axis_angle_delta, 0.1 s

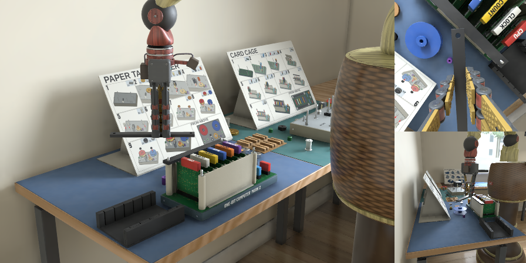R 545 288 169, 1 1 -100, -64 77 0, 19. Base. Camera -224 1118 538, 59 -74 -32, -79 -62 -1

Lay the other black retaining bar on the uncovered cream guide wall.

position: -5.0 -1.6 0.4; rotation: -0.02 0.03 1.00 14.0; gripper: 0.0
base: 0.0 0.0 0.0
